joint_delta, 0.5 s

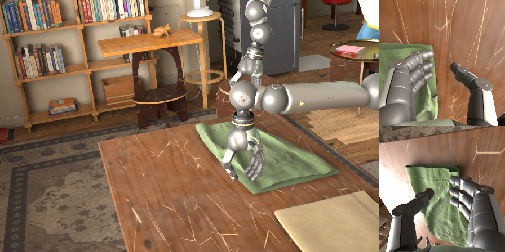R joints 77 69 -105 123 -53 -34 -48, 461 -316 897, 35 0 -94, -93 -3 -35, 28, tips 0 -24 145, 23 22 147, 0 22 147, -23 22 147. L joints 29 -6 -8 70 -13 -97 -157, 629 117 842, 5 0 -100, 100 1 5, 30, tips 0 25 145, 23 -23 146, 0 -23 146, -23 -23 147. Torso joints 821. Base. Camera 1026 1182 1509, -21 -89 -41, -96 27 -8

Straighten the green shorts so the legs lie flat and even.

R500480503504481499525501t500499500i500500500m500501500r500500500 L499499502507498492500501t500500500i500500500m500500500r500499500 B500500500
